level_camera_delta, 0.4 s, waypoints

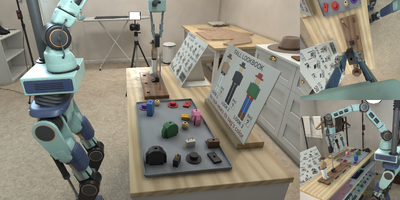R 37 257 1364, 1 100 0, -99 1 -11, 27. Base. Camera 586, -1 45 89, 100 2 0

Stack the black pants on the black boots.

R500632500500500500491 B500500500
